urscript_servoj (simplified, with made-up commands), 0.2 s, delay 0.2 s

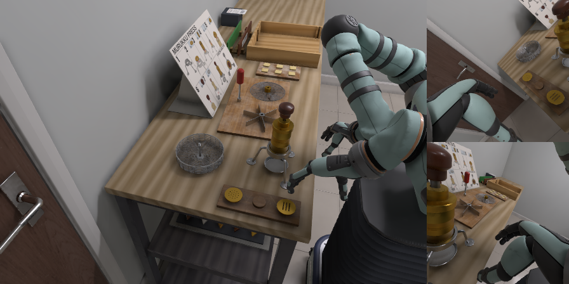R joints 132 20 -87 118 -123 140 -15, 344 -11 127, 41 0 -91, -1 -100 0, 60, tips 13 3 104, 18 75 105, 4 76 105. L joints 87 109 -32 142 130 -99 95, 381 261 239, 0 0 -100, -100 0 0, 81, tips 13 10 103, 18 -89 104, 3 -90 105. Torso joints 153. Base. Camera 472 663 709, 22 -70 -68, -96 -28 -2
right: servoj([2.3072, 0.3514, -1.5218, 2.0647, -2.1521, 2.4375, -0.2597])
right: rq_move(66)
right: set_thumb([0.013, 0.003, 0.104])
right: set_index([0.018, 0.075, 0.105])
right: set_middle([0.004, 0.076, 0.105])
left: servoj([1.5175, 1.9012, -0.5564, 2.4840, 2.2619, -1.7194, 1.6544])
left: rq_move(0)
left: set_thumb([0.013, 0.010, 0.103])
left: set_index([0.018, -0.089, 0.104])
left: set_middle([0.003, -0.090, 0.105])
set_torso([0.153])
set_base([0.000, 0.000, 0.0000])

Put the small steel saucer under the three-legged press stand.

halt
